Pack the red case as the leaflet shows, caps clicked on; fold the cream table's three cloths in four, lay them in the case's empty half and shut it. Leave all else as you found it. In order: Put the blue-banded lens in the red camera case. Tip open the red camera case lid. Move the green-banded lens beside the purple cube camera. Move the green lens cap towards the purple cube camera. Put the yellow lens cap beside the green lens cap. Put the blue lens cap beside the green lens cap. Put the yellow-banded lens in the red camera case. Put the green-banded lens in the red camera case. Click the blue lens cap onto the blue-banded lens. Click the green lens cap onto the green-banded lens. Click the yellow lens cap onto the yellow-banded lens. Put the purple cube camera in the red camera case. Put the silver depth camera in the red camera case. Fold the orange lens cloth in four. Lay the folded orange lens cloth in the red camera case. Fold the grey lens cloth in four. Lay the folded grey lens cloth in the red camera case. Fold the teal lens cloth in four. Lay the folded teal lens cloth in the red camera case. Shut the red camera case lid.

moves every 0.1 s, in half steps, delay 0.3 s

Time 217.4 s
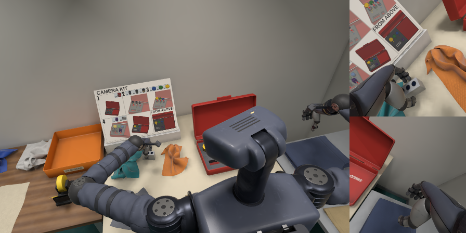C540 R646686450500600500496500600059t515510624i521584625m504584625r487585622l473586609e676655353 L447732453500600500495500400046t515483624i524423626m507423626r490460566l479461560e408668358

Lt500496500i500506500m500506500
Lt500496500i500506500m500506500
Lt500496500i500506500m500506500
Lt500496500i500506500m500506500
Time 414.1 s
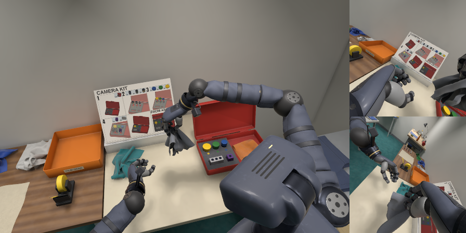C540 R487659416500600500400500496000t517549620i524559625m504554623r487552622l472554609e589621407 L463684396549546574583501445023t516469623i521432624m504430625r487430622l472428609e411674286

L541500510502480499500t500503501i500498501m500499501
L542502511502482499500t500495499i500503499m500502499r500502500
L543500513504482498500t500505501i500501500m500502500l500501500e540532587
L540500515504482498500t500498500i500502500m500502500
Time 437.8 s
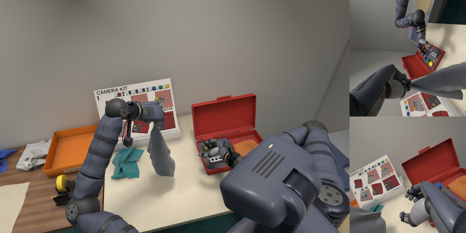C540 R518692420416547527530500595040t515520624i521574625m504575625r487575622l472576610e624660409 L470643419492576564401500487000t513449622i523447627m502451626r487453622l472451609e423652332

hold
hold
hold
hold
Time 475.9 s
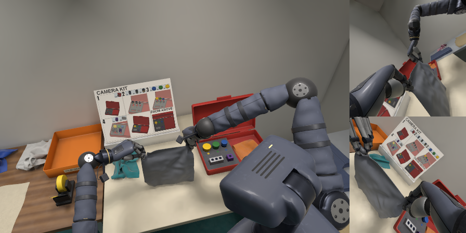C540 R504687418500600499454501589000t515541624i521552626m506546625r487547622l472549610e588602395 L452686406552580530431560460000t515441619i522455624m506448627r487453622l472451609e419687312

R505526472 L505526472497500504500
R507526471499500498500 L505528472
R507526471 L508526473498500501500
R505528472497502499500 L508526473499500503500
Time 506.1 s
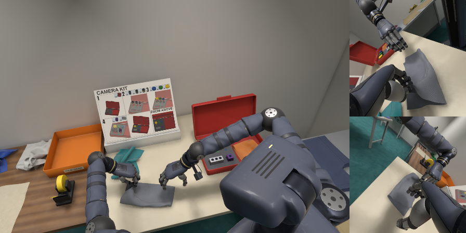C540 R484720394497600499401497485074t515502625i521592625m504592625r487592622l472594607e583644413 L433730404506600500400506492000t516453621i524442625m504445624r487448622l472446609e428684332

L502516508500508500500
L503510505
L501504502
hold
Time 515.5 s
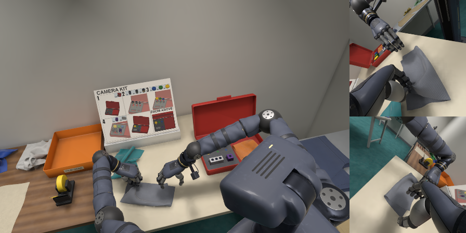C540 R480722398496600499401496487059t516512625i521585625m504588625r487587622l472588609e579647413 L434735407507600500400507500000t514453621i520441625m504445623r487448622l472446609e433683338

R469512523502502504500t500503500i500495500m500495500r500495500l500496500
R469514523t500503500i500495500m500495500r500495500l500496500e477520494
R469516523499502503500t500504500i500495500m500495500r500495500l500496500e474520494
R474520519499502503500i500495500m500495500r500495500l500496500
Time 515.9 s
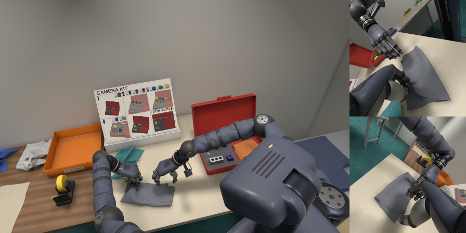C540 R473725403495600499401494488053t515513625i521580626m504582625r487581622l472583609e575653412 L434735407507600500400507500000t514453621i520441625m504445623r487448622l472446609e433683338

R479526516t500504500i500495500m500495500r500495500l500496500
R487534509t500504500m500495500l500496500
R495538503m500499500
R500532500t501512498i500493499m500496499
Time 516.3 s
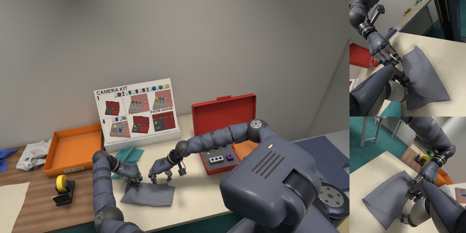C540 R467729407493600499401493489042t515517625i521574626m504575625r487575622l472577609e570658411 L434735407507600500400507500000t514453621i520441625m504445623r487448622l472446609e433683338

R501520502t500502500i500500499m500499500
R500510500i500501500
R500502500
hold
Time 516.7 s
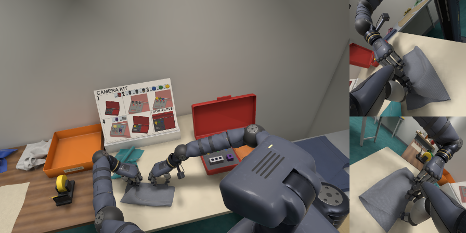C540 R466736408493600499401493489029t516526624i521569625m504571625r487573622l472575609e568663410 L434735407507600500400507500000t514453621i520441625m504445623r487448622l472446609e433683338

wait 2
R500502500
R500504500
R500504500
R500504500
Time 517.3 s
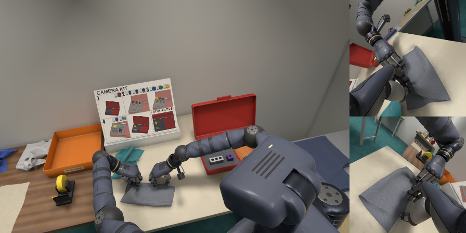C540 R466737408493600499401493489035t515522625i521572625m504572625r487573622l472575609e568663410 L434735407507600500400507500000t514453621i520441625m504445623r487448622l472446609e433683338

hold
R499504498
R500506500
R500506500t500502500r500496500l500497500
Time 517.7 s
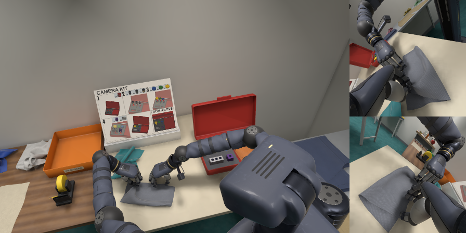C540 R466737408493600499401493489035t515522625i521572625m504572625r487573622l472575609e568664410 L434735407507600500400507500000t514453621i520441625m504445623r487448622l472446609e433683338

R502508499t500506499i500497500m500498500r500493500l500494500
Rt500503500m500497500r500497500l500498500
R500508500t501509498i500496499m500497499r500496500l500496500
Rt500502500i500497500m500497500r500499500l500499500
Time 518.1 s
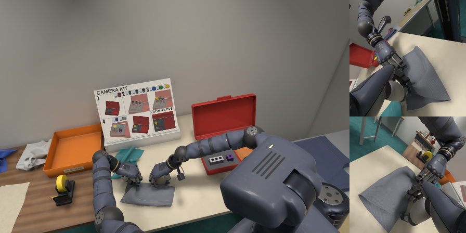C540 R466738408493600499401493489033t515523624i521571625m504572625r487570622l472572609e568664410 L434735406506600500400506500000t514453621i520441625m504445623r487448622l472446609e433683338

Rt501510498i500494499m500497499r500496500l500495500
Rt502519494i499489497m500494498
R500508500t503526490i499486495m500492497r500496500l501496500
Rt501515495i500491498m500494499r500497500l501497500
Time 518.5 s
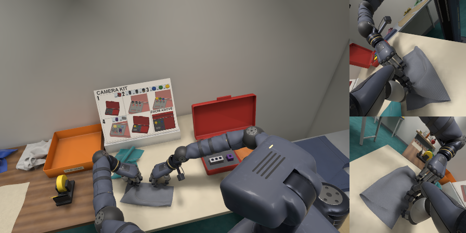C540 R466738408493600499401493489023t515529623i521567625m504568625r487567622l472569610e568665410 L434735406507600500400507500000t514453621i520441625m504445623r487448622l472446609e433683338

R500502500t500500501i500498501m500498501r500497500l500497500
R502504499t499496502i500500501m500500501r500497500l500497500
Rt499495503i500500501m500500501r500496500l500496500
R500508500500500500500t499494503i500501501
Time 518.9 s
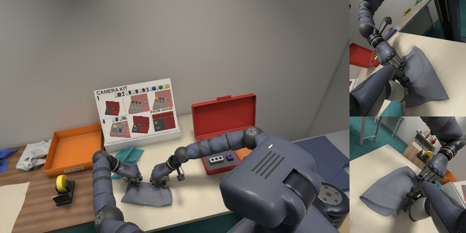C540 R466739408493600499401493489001t517544619i521559623m504561623r487562622l473564610e568665410 L434735406507600500400507500000t514453621i520441625m504445623r487448622l472446609e433683338

Rt499494502i500502501
Rt499494502m500501501r500498500l500499500
Rt499493502i500503501m500502501r500501500l500501500
Rt499490503i501505501m500503501r500505500l500505500
Rt499488503i501506501m500504501r500508500l500507500
Rt499488503i500506501m500504501l500506500
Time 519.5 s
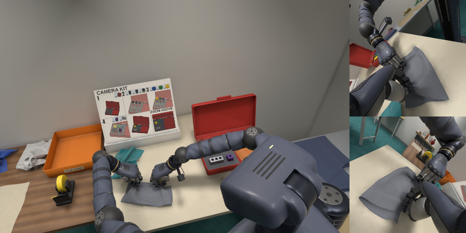C540 R466739408492600499401492489004t516540621i520559624m504561624r487558622l472560610e568665410 L434735406506600500400506500000t514453621i520441625m504445623r487448622l472446609e433683338

Rt499487503i500505501m500503501
R504510500i500501501m500501501r500499500l500500499
Rt499488503l500499500
R505510502t500493502i500497500m500497500r500497500l500497500
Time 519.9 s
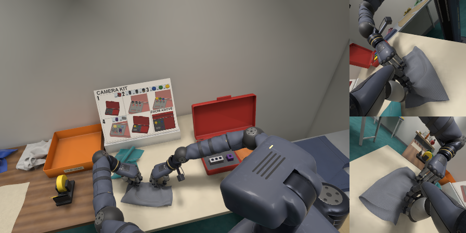C540 R466738407492600499401492489012t515537622i521564625m504564625r487565622l472566610e568665410 L434735406507600500400507500000t514453621i520441625m504445623r487448622l472446609e433683338

Rt501505499i500494498m500497498r500494500l500494500
R504508503t502516495i499490497m500494498
R503508501t502520493i499489496m500494498
Rt502518492i500490496m500495498
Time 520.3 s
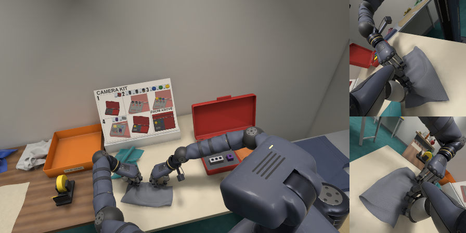C540 R466738407492600499401492489015t515534623i521564626m504564626r487563622l472565609e568665410 L434735406507600500400507500000t514453621i520441625m504445623r487448622l472446609e433683338

Rt503521490i500488496m500494498r500498499l500498500
Rt503521489i500487495m500494498
R500506500t503521489
Rt503521489i499485495m501493498r500498500l500498500
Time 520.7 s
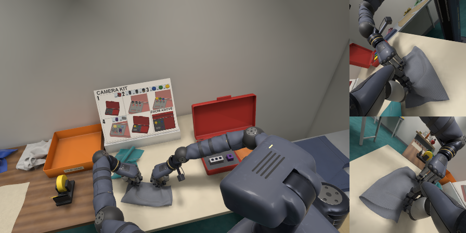C540 R466739408492600499401492489000t516544621i521558623m504559623r487558622l472561609e568665410 L434735407507600500400507500000t514453621i520441625m504445623r487448622l472446609e433683338

Ri498485494
R503508501t502521489m501493497l500498500
R503510501t503522488i499484493m500492497r500498500l500498500
hold
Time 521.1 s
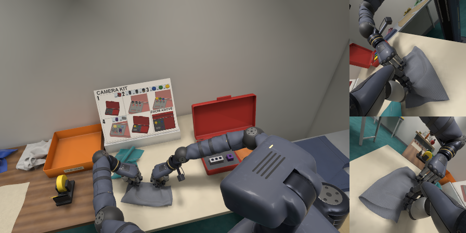C540 R466739408492600499401492489000t517546620i522558624m504558624r487556621l472558609e568665410 L434735406506600500400506500000t514453621i520441625m504445623r487448622l472446609e433683338

R503508501
hold
Rt503522488i499483493
hold
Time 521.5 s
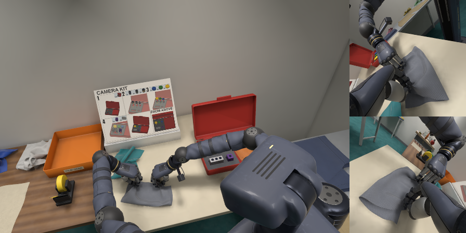C540 R466739408492600499401492489000t516546620i521558624m504556624r487554621l472556609e568666410 L434735406506600500400506500000t514453621i520441625m504445623r487448622l472446609e433683338

Rr500499500
Rt503519490l500499500
Ri497482494
hold
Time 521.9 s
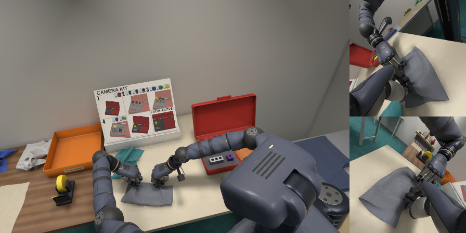C540 R466739408492600499401492489000t516550619i523558624m504552622r487553621l472555609e568666410 L434735406507600500400507500000t514453621i520441625m504445623r487448622l472446609e433683338

Rt504519489i497482493m501496499r500499500
R503506501t504521489i498481493l500499500
R503500501i499481492r500499500
R503492501i499481492m500495498r500499500l500499500
R502484499t504521488m500494497r500498500l500498500
R502478495
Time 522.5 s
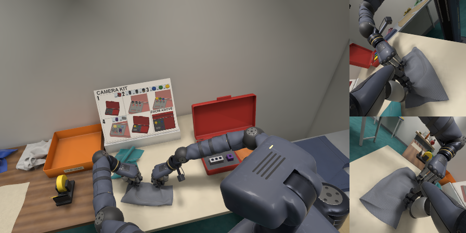C540 R466738407492600499401492489000t514549620i521557625m504552623r487552621l472555609e568665410 L434735406507600500400507500000t514453621i520441625m504445623r487448622l472446609e433683338

R502474492i497482492
R502474495 L500500500
R502474495
R502480495
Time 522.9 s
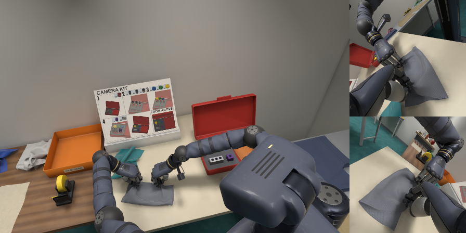C540 R466736407493600499401492489000t514552619i522556625m504553624r487551621l472553609e569663410 L434735407507600500400507500000t514453621i520441625m504445623r487448622l472446609e433683338

hold
hold
hold
hold
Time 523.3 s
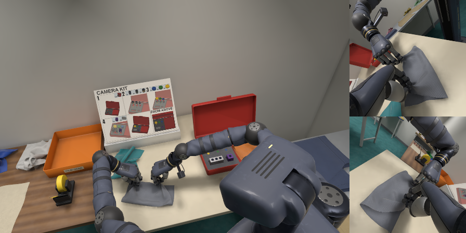C540 R467730406493600499401493489000t515553619i525554625m504553623r487550621l472552609e570659411 L434735407507600500400507500000t514453621i520441625m504445623r487448622l472446609e433683338

R502494495500502500500 L500494496
R503486489500504500500 L500486491
R505480484499506498500e498466501 L497480486
R507476478499506498500 L496478484
R507476476501506497500 L498476483
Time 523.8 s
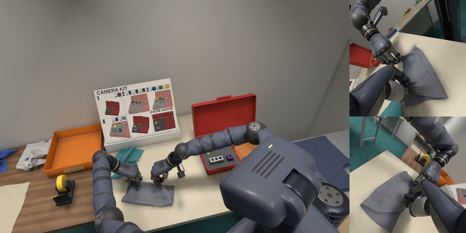C540 R467729405493600499401493490000t515553619i525554625m504553623r487550621l472552609e570658411 L434734406506600500400506500000t514453621i520441625m504445623r487448622l472446609e432683337

R508476477501506497500 L498476483
R507474478501506497500 L498474483
R507476478499506498500 L497476481
R505476475499506498500 L497476481
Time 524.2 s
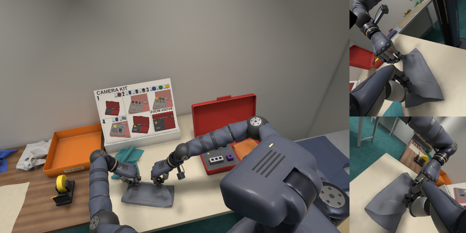C540 R468725400494600500400494494000t515553619i525554625m504553623r487550621l472552609e570650411 L433729403506600500400506500000t514453621i520441625m504445623r487448622l472446609e428682332

R506478474501506497500e496466493 L497478481
R505482472501506497500e494468492 L498480479500502500500e481494481
R503484471498506496500e492478493 L496482475
R502486470498506496500 L496484475500502500500
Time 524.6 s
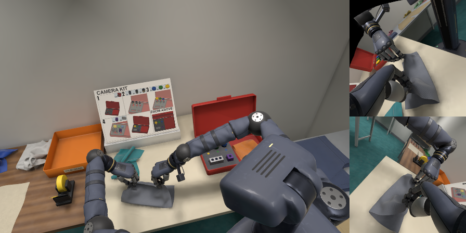C540 R469720396495600500400495498000t515553619i525554625m504553624r487550621l472552609e570645410 L432725399506600500400506499000t514453621i520441625m504445623r487448622l472446609e426682329

R501488468499504498500 L496490475
R501490468501506497500 L495490473499502498500
R500490466501506497500 L496490471
R501490468499506498500 L496490471500502500500
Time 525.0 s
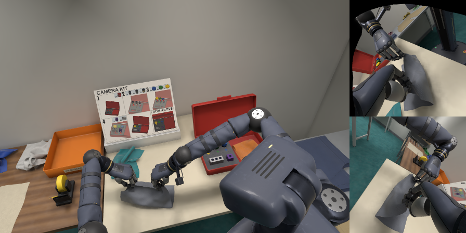C540 R470716389498600500400498503000t515553619i525554625m504553624r487550621l472552609e568639408 L432721394506600500400506501000t514453621i520441625m504445624r487448622l472446609e422681322

R501490468499506498500 L497490472
R501494468 L495488473500502500500
R501500468499504498500 L494492472
R499510473e485498492 L495502473
